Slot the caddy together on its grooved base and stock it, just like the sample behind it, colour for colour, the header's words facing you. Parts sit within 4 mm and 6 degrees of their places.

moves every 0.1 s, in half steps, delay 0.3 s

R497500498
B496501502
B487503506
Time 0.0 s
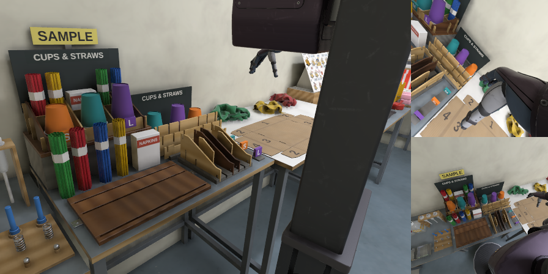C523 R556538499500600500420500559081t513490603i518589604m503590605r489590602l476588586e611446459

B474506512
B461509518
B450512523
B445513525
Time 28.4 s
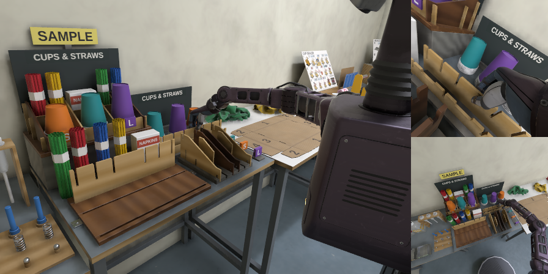C523 R492599500479597485417490555002t513532604i518547605m503545605r489541603l477543592e575552456

Rt500509497
hold
hold
hold
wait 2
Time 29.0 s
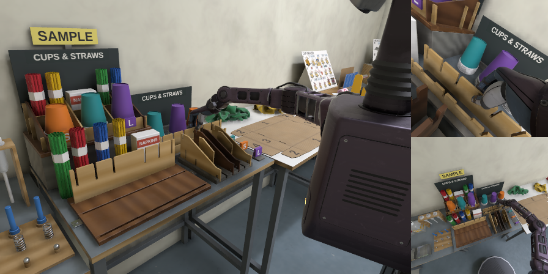C523 R492599500479597485417490555001t513532604i518547606m503544605r490541603l476542592e575552456

R501496496
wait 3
R501484498
R500466497
R501438496
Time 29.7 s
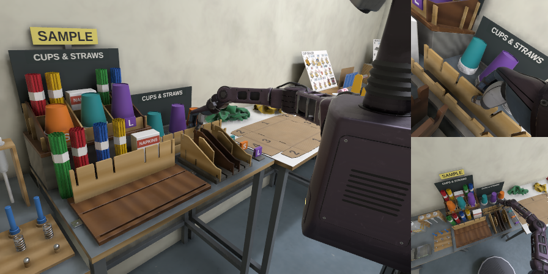C523 R492599500479597485417490555001t513532604i518547606m503544605r490541603l476542592e575551456

R502414494
R503394490
R504388481
R502396464
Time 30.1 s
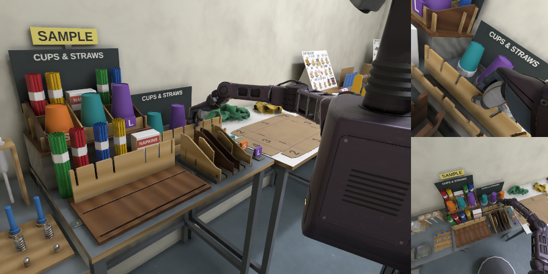C523 R492591500479597485417490555001t513532604i518547606m503544605r490540603l476542592e576547456

R503414447
R495442424e526474499
R488466403
R478484390
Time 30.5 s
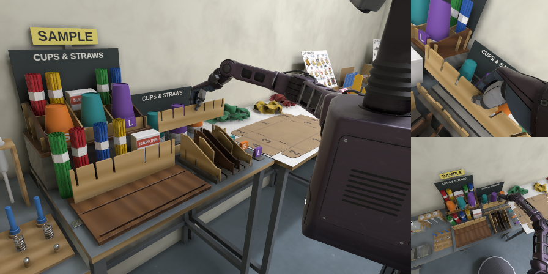C523 R492570495479597486417490555001t513532604i518547606m503544605r490540603l476542592e579541457

R471492385
R464498385
R460500387
R458504390
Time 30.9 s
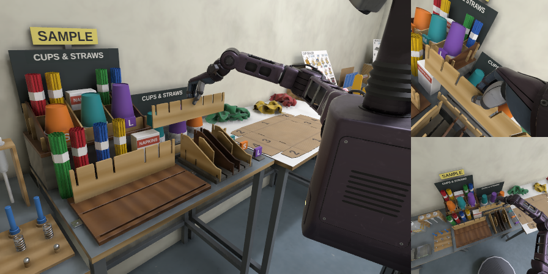C523 R489563476479597486417490555001t513532604i518547606m503544605r490540603l476542592e582538457

R456506389e452492497
R455510391e440490492
R454514392
R451524395500498500500
